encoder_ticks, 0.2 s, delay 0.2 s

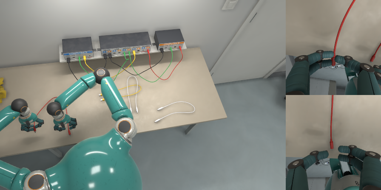R joints 119 40 -78 116 -77 85 26, 343 13 59, -16 -1 -99, -25 -97 5, 21, tips 0 -20 129, 12 19 130, -12 18 131. L joints 115 67 -77 113 -76 94 -34, 438 168 83, -15 9 -98, -29 -96 -4, 3, tips 0 11 130, 12 -7 130, -12 -10 131. Torso joints 359. Base. Camera -174 -20 1347, 31 -33 -89, -58 -81 10
3407,2501,1162,3364,1172,3013,2345,21,0,-20,129,12,19,130,-12,18,131,3361,2809,1175,3334,1189,3121,1657,3,0,11,130,12,-7,130,-12,-10,131,359,0,0,2048

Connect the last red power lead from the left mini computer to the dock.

3398,2492,1135,3358,1154,2991,2334,21,0,-20,129,12,19,130,-12,18,131,3363,2809,1176,3336,1189,3123,1660,0,0,-13,109,12,11,116,-12,13,115,357,0,0,2048
